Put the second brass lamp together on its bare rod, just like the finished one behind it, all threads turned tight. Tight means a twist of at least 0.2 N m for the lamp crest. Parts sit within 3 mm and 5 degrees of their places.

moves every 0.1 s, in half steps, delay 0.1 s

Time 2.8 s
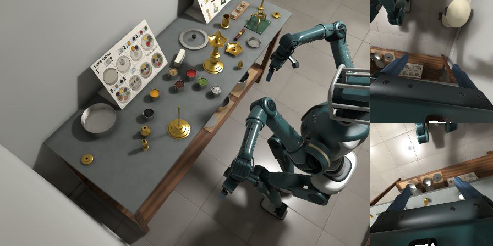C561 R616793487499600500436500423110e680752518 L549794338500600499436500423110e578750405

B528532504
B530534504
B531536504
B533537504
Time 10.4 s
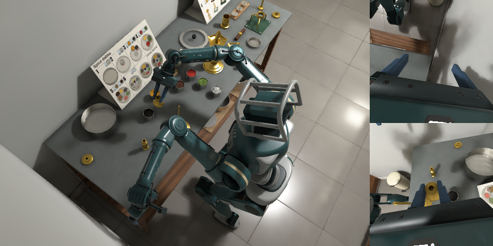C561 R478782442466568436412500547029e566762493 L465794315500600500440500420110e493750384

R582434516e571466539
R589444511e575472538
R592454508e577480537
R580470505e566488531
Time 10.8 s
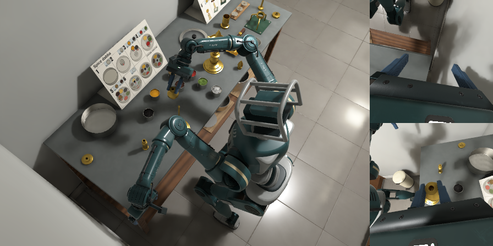C561 R497771445466568436412500547029e582756501 L465794315500600500440500420110e493751384

R562480502e551494522
R534490500e529498512
Re508500503
hold
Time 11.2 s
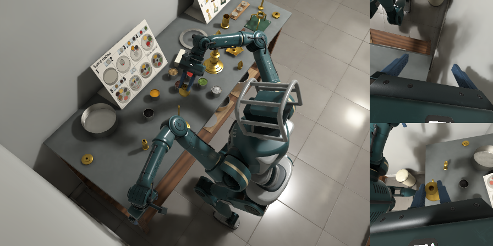C561 R503770445466569436412500547029e589755504 L465794315500600500440500420110e493751384

hold
R491498484
R483500467498500501500
R479504457
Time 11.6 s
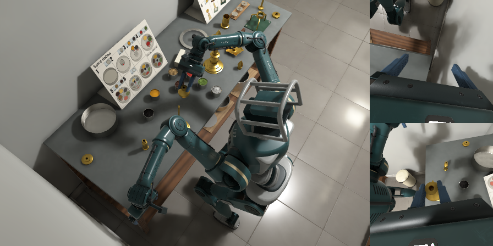C561 R501770441466568435412500547029e586755503 L465794315500600500440500420110e493751384

R478506459
R483508465
R487508472
R493510482
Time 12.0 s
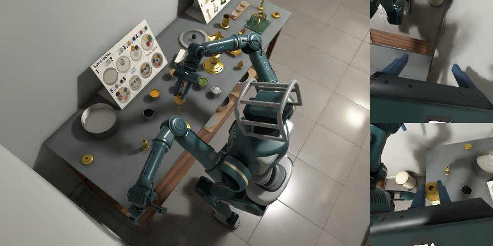C561 R497772433466568435412500547029e581754500 L465794315500600500440500420110e493751384

R497512490
R499512498
R500510500e503498500
R501510502
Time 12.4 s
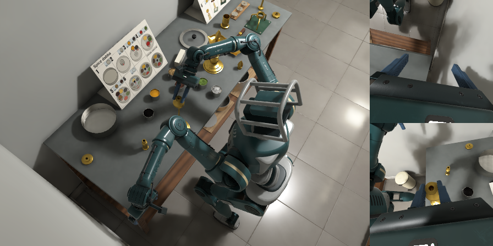C561 R496776432466568435412500547029e581755500 L465794315500600500440500420110e493751384

R503510500
R501512502
R500510500
hold
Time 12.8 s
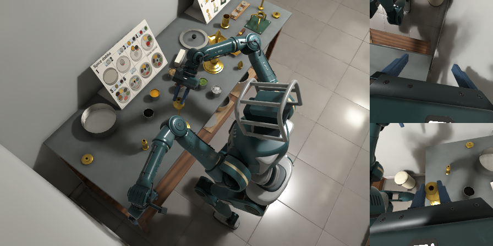C561 R497778432466568435412500547029e581755500 L465794315500600500440500420110e493751384

hold
hold
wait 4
R503522500
R503548500
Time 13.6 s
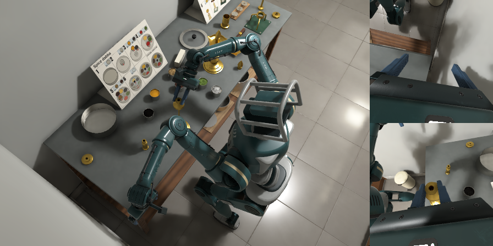C561 R497780432466568435412500547029e581756501 L465794315500600500440500420110e493751384

R501566502
R500568500
R503572500
R502574499e496526511
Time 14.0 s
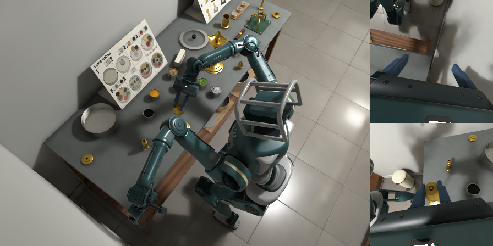C561 R497796432466568435412500547029e581763504 L465794315500600500440500420110e493751384

R500574500e495526510
R502572499e494528508
R502574499e494530508
R502572499
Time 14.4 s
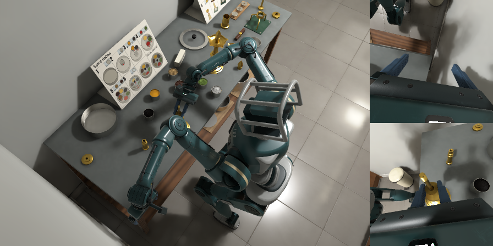C561 R497814432466568435412500547029e579769506 L465794315500600500440500420110e493751384

R502566499
R502556499
R502538499
R502520499
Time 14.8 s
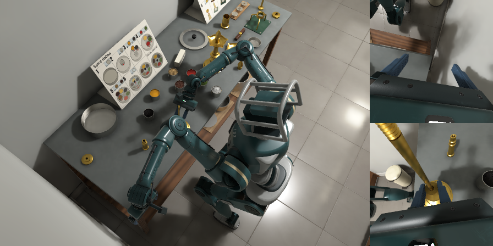C561 R497825432466568435412500547029e578775507 L465794315500600500440500420110e493751384

hold
R502504499500500500527
hold
hold
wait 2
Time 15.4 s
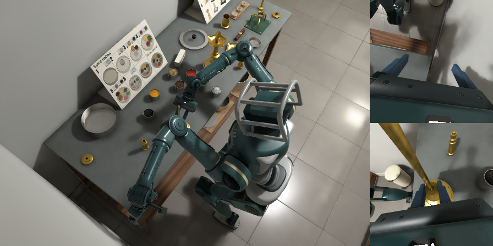C561 R497825432465568435412500547029e578775507 L465794315500600500440500420110e493751384

hold
hold
hold
hold
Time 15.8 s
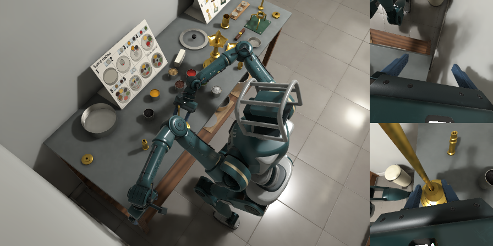C561 R497826432465568435412500547056e578775507 L465794315500600500440500420110e493751384

hold
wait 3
R507482515
R516460534
R525442547
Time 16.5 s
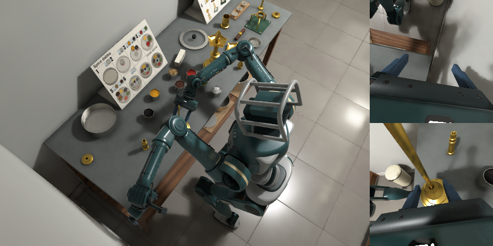C561 R499820437465568435412500547056e581774509 L465794315500600500440500420110e493751384

R527436553
R525442547e546478513
R520456536e532482507
R510476518
